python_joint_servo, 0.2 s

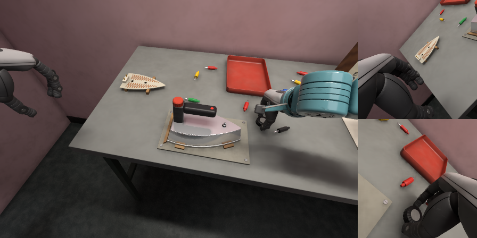R joints 104 68 -98 133 45 -80 88, 501 -287 815, 0 0 -100, 96 -30 0, 21, tips 15 22 124, 15 71 125, 6 45 63. L joints 79 62 -36 128 78 -90 32, 489 246 960, 1 0 -100, -91 42 -1, 42, tips 15 -18 124, 24 -75 125, 6 -75 125. Torso joints 159. Base. Camera 212 -8 1205, 63 -7 -77, -10 -99 0
right.servo_j([1.813, 1.187, -1.712, 2.321, 0.793, -1.402, 1.538])
right.gripper.move(0.021)
right.move_thumb(0.015, 0.022, 0.124)
right.move_index(0.015, 0.071, 0.125)
right.move_middle(0.006, 0.045, 0.063)
left.servo_j([1.387, 1.090, -0.629, 2.240, 1.355, -1.573, 0.551])
left.gripper.move(0.042)
left.move_thumb(0.015, -0.018, 0.124)
left.move_index(0.024, -0.075, 0.125)
left.move_middle(0.006, -0.075, 0.125)
torso.move(0.159)
base.move(0.000, 0.000, 0.000)

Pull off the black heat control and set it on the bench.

right.servo_j([1.834, 1.163, -1.688, 2.325, 0.831, -1.479, 1.596])
right.gripper.move(0.028)
right.move_thumb(0.015, 0.016, 0.124)
right.move_index(0.015, 0.079, 0.125)
right.move_middle(0.006, 0.044, 0.067)
left.servo_j([1.386, 1.091, -0.628, 2.239, 1.355, -1.571, 0.550])
left.gripper.move(0.043)
left.move_index(0.024, -0.076, 0.125)
